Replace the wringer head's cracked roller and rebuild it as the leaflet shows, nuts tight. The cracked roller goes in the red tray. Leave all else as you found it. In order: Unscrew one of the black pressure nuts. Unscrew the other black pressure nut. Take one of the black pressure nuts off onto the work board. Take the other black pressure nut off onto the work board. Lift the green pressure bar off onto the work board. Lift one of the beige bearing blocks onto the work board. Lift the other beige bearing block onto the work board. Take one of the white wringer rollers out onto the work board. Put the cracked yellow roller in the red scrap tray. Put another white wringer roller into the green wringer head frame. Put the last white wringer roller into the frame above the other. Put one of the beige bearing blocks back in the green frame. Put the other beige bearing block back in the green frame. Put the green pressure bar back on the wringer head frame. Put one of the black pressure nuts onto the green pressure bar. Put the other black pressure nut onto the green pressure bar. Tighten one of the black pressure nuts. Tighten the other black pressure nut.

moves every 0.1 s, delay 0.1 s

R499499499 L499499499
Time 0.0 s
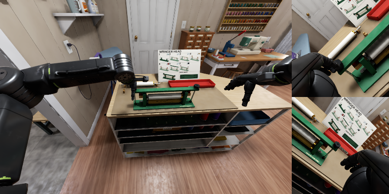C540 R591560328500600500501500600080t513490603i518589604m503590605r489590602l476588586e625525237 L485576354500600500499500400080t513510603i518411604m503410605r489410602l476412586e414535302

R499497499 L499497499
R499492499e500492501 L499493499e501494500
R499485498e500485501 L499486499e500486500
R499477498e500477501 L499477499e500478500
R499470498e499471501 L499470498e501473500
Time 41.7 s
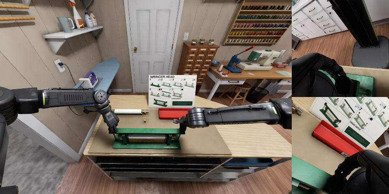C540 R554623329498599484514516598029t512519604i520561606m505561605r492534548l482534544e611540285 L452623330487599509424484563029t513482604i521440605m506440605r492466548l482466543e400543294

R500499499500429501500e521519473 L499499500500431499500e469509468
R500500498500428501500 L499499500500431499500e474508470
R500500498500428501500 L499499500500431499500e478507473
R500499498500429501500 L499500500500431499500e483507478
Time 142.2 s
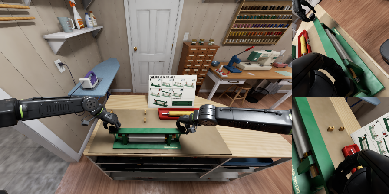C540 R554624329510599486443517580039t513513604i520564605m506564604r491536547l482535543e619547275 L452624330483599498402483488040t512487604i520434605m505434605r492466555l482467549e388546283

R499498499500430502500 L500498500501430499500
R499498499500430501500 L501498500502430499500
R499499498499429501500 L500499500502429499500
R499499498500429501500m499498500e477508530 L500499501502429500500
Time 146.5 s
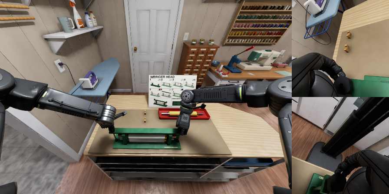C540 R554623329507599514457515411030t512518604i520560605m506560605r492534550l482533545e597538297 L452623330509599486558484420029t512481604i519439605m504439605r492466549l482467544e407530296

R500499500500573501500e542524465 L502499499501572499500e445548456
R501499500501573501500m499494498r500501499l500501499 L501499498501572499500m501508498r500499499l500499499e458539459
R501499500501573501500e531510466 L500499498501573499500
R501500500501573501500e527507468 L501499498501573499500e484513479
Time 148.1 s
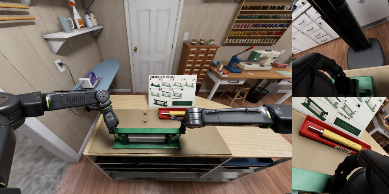C540 R554624329490599487554517582029t511519604i520560605m505561605r492536547l482535542e612548285 L452624330493599514453485587029t513482604i520439605m505440605r491465547l482465543e399549294

R501499497499573498500t505515496i498491498m500491497e442459537 L498499499500573501500t498484496r500499500e544469522
R501499497499572498500e442461530 L498499499500572501500e540471517
R500499497499555498500e454471520 L499499499499554501500
R500498499500533498500 L499499499499532501500
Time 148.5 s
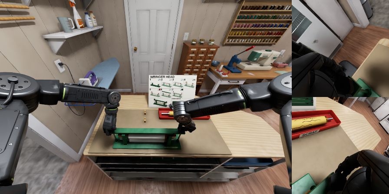C540 R555624329484599498597517516029t514519604i520561605m505561604r492536547l482535542e595535297 L452624330505599515532484593029t512482604i520439605m505440605r491464547l482465543e413539302

Rt500515496i499490498m500492498 L500499499
R500499499
Rt501514497i499491499m500493499
Rt501510498i499493499m500494499
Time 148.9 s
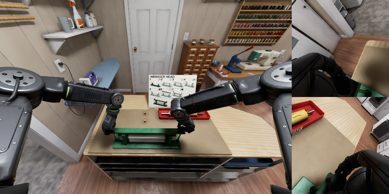C540 R555623329485599501599515497029t514518604i520561605m505561604r492536547l482535542e588530299 L452623330507599512549486586029t512482604i520439605m505440605r491464547l482465543e417536303

R500499499500499500500t500506499i499496499m500497499 L500499499501499500500t500490498i500505499m500505498
R500499499500497500500t500501500i500499500m500499500e496497501 L500499499501497500500t500498500i500501500m500501500
R500499499500491500500t500499500i500501500m500501500e496494500 L500499498500492500500t500501500i500499500m500499500
R499499499500482500500i500501500m500501500 L500499498500482500500t500501500i500499500m500499500e499501500
R499499500500469500500t500499500i500502500m500502500 L501500498500469500500t500502500i500498500m500498500
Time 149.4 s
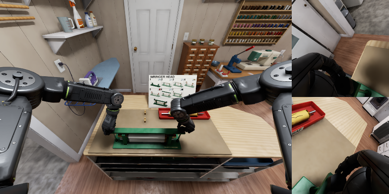C540 R555623329485599500599515501032t514517604i520562605m505562605r492536547l482535542e588529299 L452623330507599513546485588032t512483604i520438605m505438605r491464547l482465543e416536303

R499499500500453500500t500498500i500502500m500503500 L501500499501453500500t500502500i500497500m500497500e488504495
R499500499500441500500i500502500e527501485 L501500499500441500500t500503500i500498500
R499499499500433500500t500498500e545518477 L501499499500434500500m500498500r500501501l500501501
R499499499500431500500t499498500r500498502l500499501e558535469 L501499499500431499500t501501500r500500503l500500502e464515481
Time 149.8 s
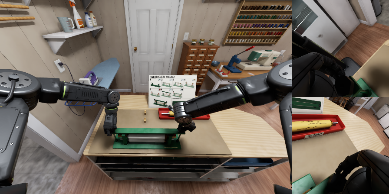C540 R555623329486599493589515544037t514515604i520564605m505565605r492536547l482535542e591527297 L452624330500599515503485599037t511486604i520436605m505436605r491464547l482465543e413537301

R500499499501430500500r500498505l500498504e562545461 L502499499500430499500i500499500r500501503l500501503e455526474
R500500499501430500500r500499505e558548456 L501499500500429499500r500502504l501502505e453530470
R501499499501430500500r500500503e550545454 L499499500500429500500r500502503
R501499499501430501500r500500502l501500501e536536460 L499499500500429500500r500501503l500500502e464512467
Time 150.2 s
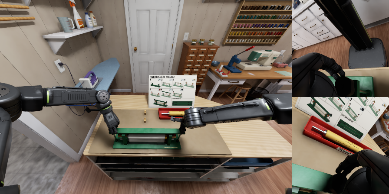C540 R554624329495599484531516594039t513513604i520565605m505565605r492534551l482533546e609539286 L452624330489599511433485572039t512487604i520435605m505435605r491466551l482466546e400543294

R502499500501431501500r500500502l501500501 L500499500501429499500l500500502e469507468
R501500499501430501500l500500501e514513480 L501499500501430499500r500500502e472509469
R500499500501430502500r500500502l500500501 L500499500501430499500e476509471
R500499500501430502500l500500501 L500498500501430499500r500500501e481508476
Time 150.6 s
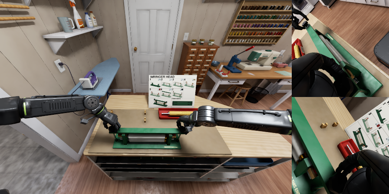C540 R554623329508599485454517587039t513513604i520565605m505565605r492534554l482533547e619547275 L452623330483599500401483501039t512487604i520435605m505435605r491467554l482467550e390545284

R500499500501431502500l500500501 L500499500501430499500r500500501
R499498499500430502500l500500501 L501498500502430499500
R499499499499430502500l500500502 L501499500502430499500
R498499498499429502500 L500498501502429499500
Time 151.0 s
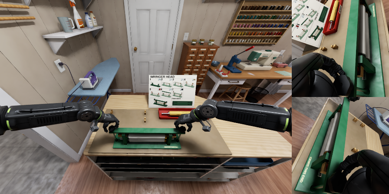C540 R555623329516599496406517529039t513513604i520565605m505565605r492534555l482533548e619549277 L452624330488599488430483431039t512487604i520435605m505435605r491467555l482467550e385548278

R499499498499429501500e475505532 L499498501502429500500e513509518
R499499498499429501500 L499498501502429500500e522502528
R499499498499430500500e466490535 L499499500502429501500e530490536
R499499498499430500500e461478535 L500499499501430501500e541476542
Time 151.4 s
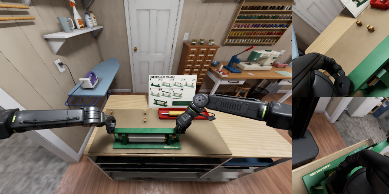C540 R555624329514599506409516461039t513513604i520565605m505565605r492534555l482533550e612552286 L452623330499599483491483402039t512487604i520435605m505434605r491467555l482467550e387550282

R501498498499430500500e457469534 L499499499501430502500e549464543
R502498499500430499500e456466530 L499498498500430502500e556457540
R502498499500430499500e458469524 L498498498500430503500e561455535
R502498499500434499500e463474519 L498498498500433503500e559458527
